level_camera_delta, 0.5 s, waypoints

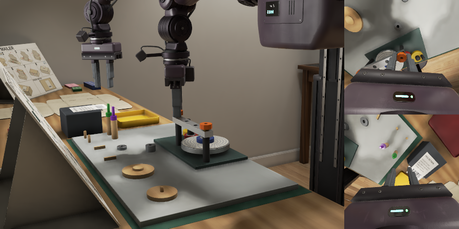R -211 179 1220, 0 100 0, -94 0 35, 32. L 6 228 1026, 0 100 0, 10 0 99, 26. Base. Camera 342, -1 23 97, 100 3 0

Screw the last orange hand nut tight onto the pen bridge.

R500500500500500500500 L500500500500632501490 B500500500
